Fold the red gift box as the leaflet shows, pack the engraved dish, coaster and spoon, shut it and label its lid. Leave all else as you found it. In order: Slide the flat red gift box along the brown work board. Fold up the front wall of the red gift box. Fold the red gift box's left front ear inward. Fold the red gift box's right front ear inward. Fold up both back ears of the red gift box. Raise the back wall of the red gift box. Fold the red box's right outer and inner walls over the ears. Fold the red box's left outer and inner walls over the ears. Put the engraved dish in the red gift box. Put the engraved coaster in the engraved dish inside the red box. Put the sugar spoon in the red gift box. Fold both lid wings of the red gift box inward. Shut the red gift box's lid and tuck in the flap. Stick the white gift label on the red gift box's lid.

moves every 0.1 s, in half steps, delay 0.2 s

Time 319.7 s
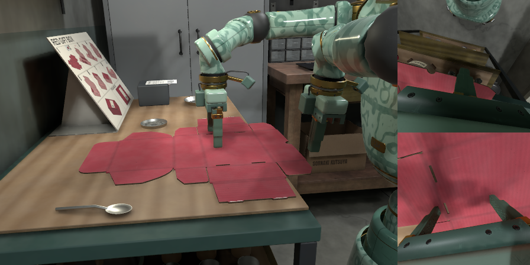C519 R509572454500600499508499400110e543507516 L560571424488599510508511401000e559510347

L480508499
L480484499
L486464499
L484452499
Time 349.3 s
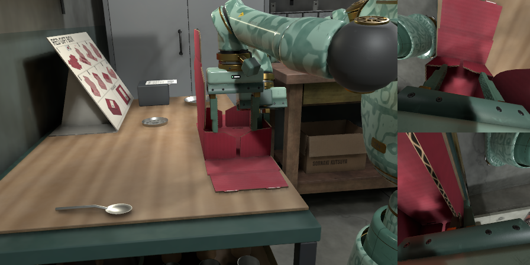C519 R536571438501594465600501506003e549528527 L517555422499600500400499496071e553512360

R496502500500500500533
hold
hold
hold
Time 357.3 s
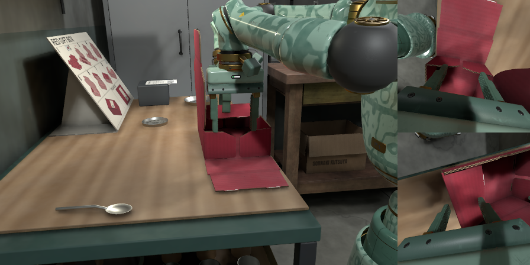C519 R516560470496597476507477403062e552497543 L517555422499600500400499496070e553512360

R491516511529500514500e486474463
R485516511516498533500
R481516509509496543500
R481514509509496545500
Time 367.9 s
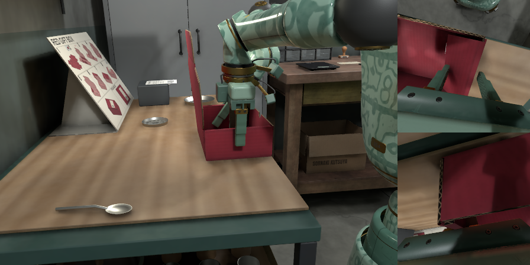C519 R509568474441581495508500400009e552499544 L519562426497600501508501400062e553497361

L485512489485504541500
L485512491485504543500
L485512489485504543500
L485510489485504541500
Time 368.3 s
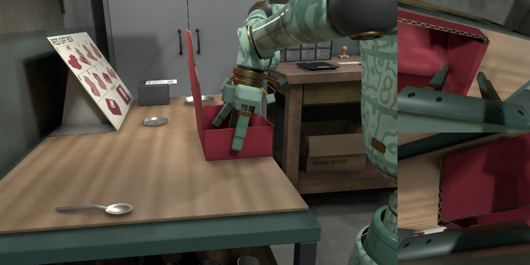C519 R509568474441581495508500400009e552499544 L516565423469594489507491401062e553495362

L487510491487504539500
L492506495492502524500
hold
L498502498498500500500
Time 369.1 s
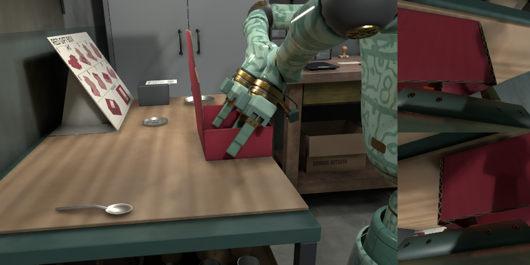C519 R509568474441581495508499400009e552500543 L513567422441579482508484402043e552495365

hold
hold
hold
L500504502494498500500
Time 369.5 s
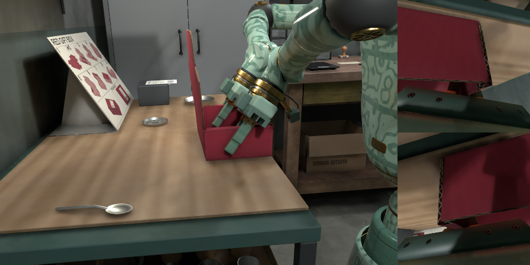C519 R509568474441581495508500400009e552500543 L513566421441579484507486401015e552496363

L500504502502498500500
L500504502512498501500
L500502502516498501500
L500502502516498501500
L500508502508498501500
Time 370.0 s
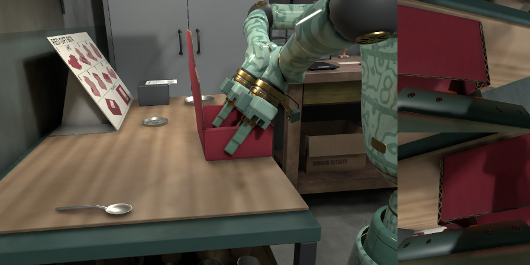C519 R509568474441581495508500400009e552500543 L513567421440580491507495400011e554498358

L500516500
L500522500498500498497
L500528500
L500532500500502500506
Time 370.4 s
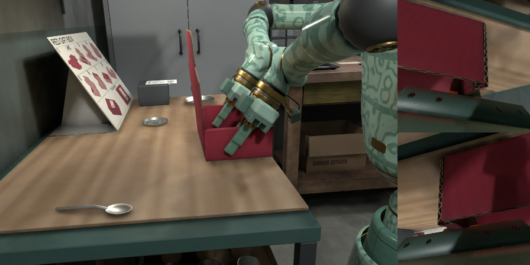C519 R509568474441581495507500400009e552500543 L513567421440580495509500400009e554499357

L500538500
L500538500
hold
hold
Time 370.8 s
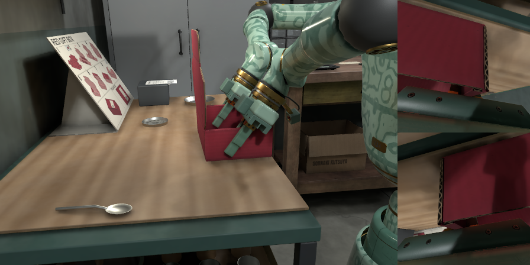C519 R509568474441581495507500400009e552500543 L513568422441580495509500400010e554500357

hold
R498508502500500504515 L498520500500502504514
R498506502 L498510500
L498508500
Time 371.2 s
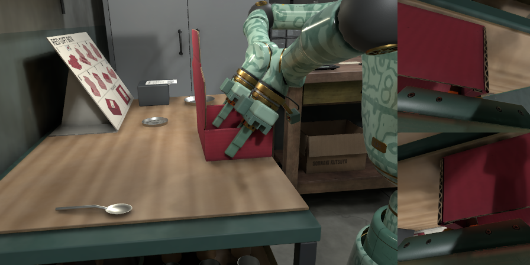C519 R509568474441581495507500400011e552500543 L513568422442581495509500400009e554500357

R498500502 L498502500
R500474504 L498474500
R499444508500498502500 L500444498500502502500
R505434508502498494500 L508432499500500494500
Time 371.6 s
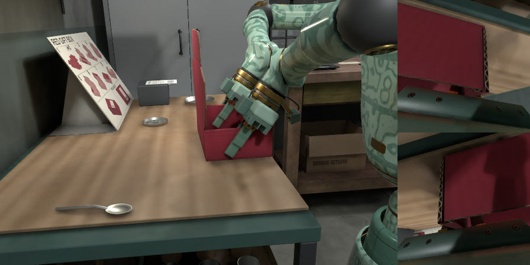C519 R509567475441580495507500400024e553498544 L513566421441581495508500400014e554498356

R512442507503500484500e512448505 L514440497501500484500
R516452507502502476500 L514452495501500478500
R517456509502502472500 L518458495502500474500
R519458509504500470500 L522460495502500470500
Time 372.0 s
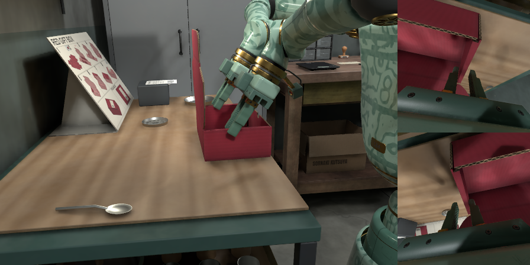C519 R511554476449586496508500400024e556488546 L515553421449586496508500400023e557489354

R520462507502500472500 L520462497502500472500
R512478503501500482500 L512478497501500484500
R504494502 L504494498500500494500
L500500500
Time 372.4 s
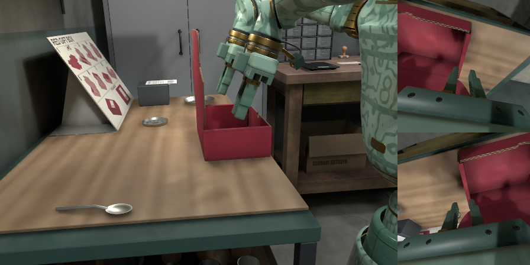C519 R515546478466594497508500400024e557482546 L519546420466594497508500400023e558484353

hold
hold
hold
R504500500 L502500500
hold
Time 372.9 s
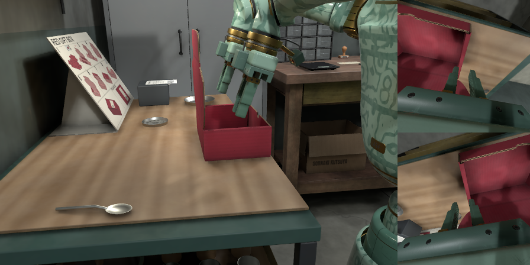C519 R515546478466594497508500400024e557482546 L519546420466594497508500400023e558484353

R504500500 L502500500
R502500500
hold
hold
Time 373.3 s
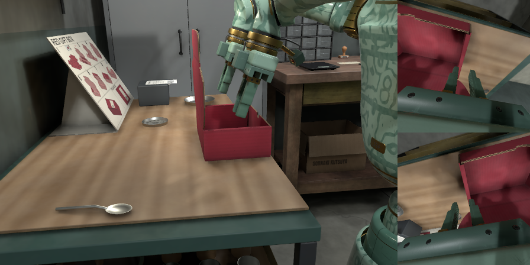C519 R515546478466594497508500400024e558482546 L519546420466594497508500400023e558484353

R491510544514500495489 L521498453500502504512
R482520589529498488500 L538496406500504506500
R481522605535498486500 L544496387501504508500
R479522607537498486500 L539498390499506508500
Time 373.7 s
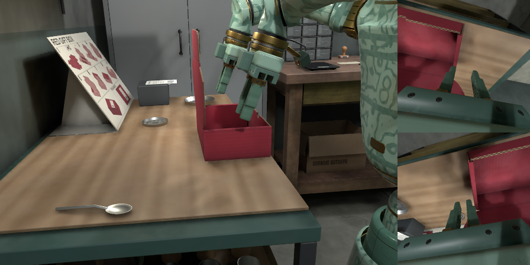C519 R513549487470595506509509401013e559483548 L523546410464593498506500400035e564484343

R479522609537498486500 L516500403499506508500
R479522609537498486500 L490500415499504508500
R477524609539498489500 L456500433497504508500
R477524609539498489500 L425500449497506508500
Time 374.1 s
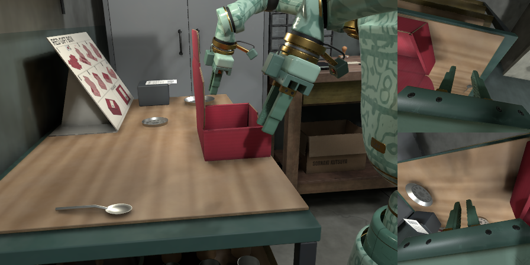C519 R509554510479593531513534407013e560484550 L527546389458591500502501400035e579490324

R479522609537498488500 L400500463499506508500
R479520599535498490500 L392500473499504508500
R488512561522498495500 L429500485500502506500
R497504522510498499500 L474498496500502504500
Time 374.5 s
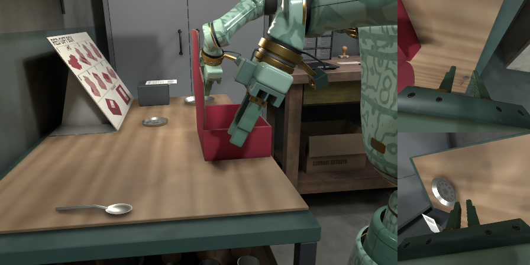C519 R504559532486583554519555419013e559488551 L507546380453588501498500400035e578494323

hold
R502498500
hold
hold
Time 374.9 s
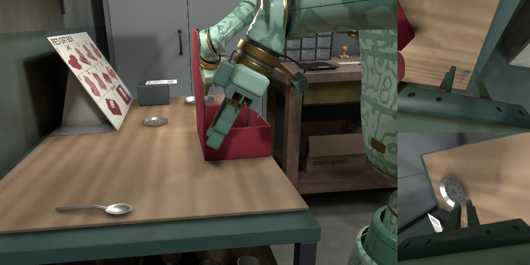C519 R503559535486581557520559422013e559488550 L504545380451587501498500400035e577495324

hold
R500498502
L500500502
R500500500
hold
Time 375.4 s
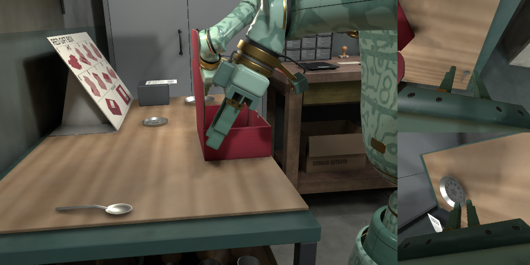C519 R503559535486581557520559422013e559488551 L504545380451587501498500400035e577495324

L502498500
R503516508
R504544524
R502556532e507546520
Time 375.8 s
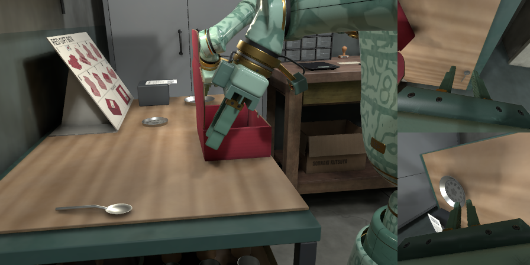C519 R503561536486581557520559422013e559489551 L504546380451587501498500400035e577495324

R498546530e509544521
R499526522
R499508510
hold
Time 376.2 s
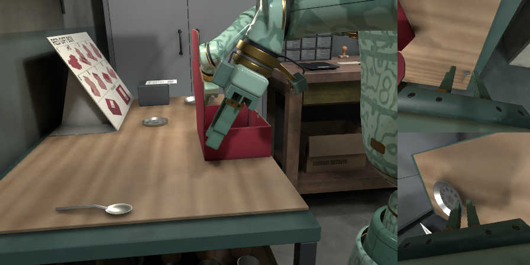C519 R503570542486581557520559422013e560497554 L504546380452587501498500400035e577495324

R500500500
hold
R500500500500500500487
hold
hold
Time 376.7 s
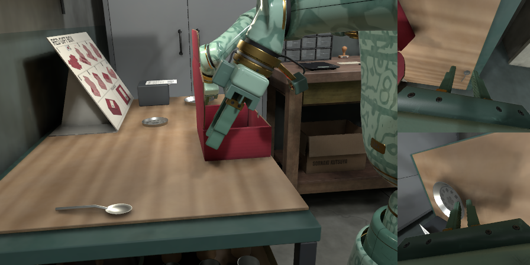C519 R503570542486581557520559422005e560497554 L504545380451587501498500400035e577495324

hold
R502494500
R502482500
R500458500
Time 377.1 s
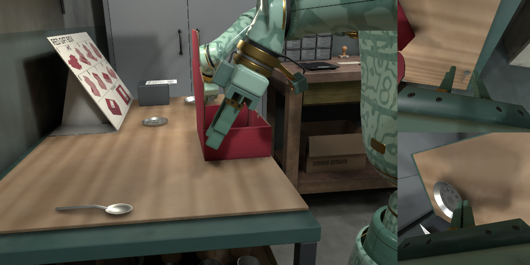C519 R503570542486581557520559422002e560497554 L504546380451587501498500400035e577495324

R502434500
R502436500
R502466500
hold
